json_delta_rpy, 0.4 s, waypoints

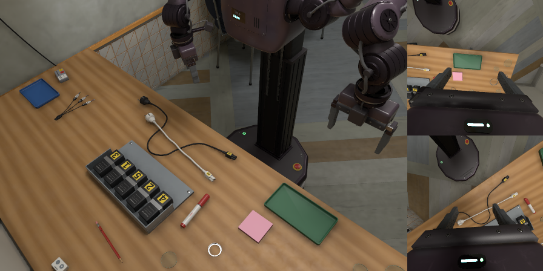R 362 -45 267, -6 10 -99, 48 88 6, 81. L 344 509 337, 0 0 -100, 0 100 0, 110. Base. Camera 924 654 957, -42 -51 -75, -70 71 -9

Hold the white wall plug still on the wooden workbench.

{"right": {"position": {"x": 34.2, "y": -41.6, "z": -40.9}, "rotation": {"roll": 2.9, "pitch": 2.7, "yaw": -16.9}, "grip": 0.61}, "left": {"position": {"x": 0.3, "y": -0.3, "z": 0.0}}, "base": {"forward": -0.1, "left": -0.1, "turn_left": 0.0}}
